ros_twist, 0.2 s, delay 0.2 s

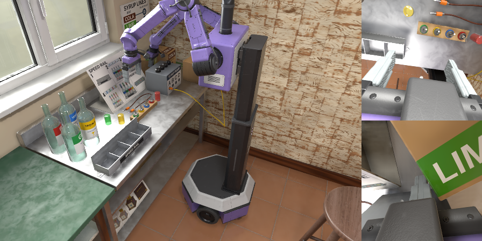R 644 -236 897, 27 -1 -96, -4 -100 0, 0. L 468 260 1074, 6 0 -100, -9 -100 0, 94. Base. Camera -299 1373 1737, 33 -74 -59, -92 -40 -1

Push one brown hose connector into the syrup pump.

right_twist: {linear: {x: 0.005, y: 0.083, z: 0.006}, angular: {x: 0.00, y: 0.00, z: 0.00}}
right_gripper: {position: 0.000}
left_twist: {linear: {x: 0.035, y: -0.056, z: -0.030}, angular: {x: 0.00, y: -0.12, z: 0.35}}
left_gripper: {position: 0.088}
cmd_vel: {linear: {x: 0.000, y: 0.000}, angular: {z: 0.00}}
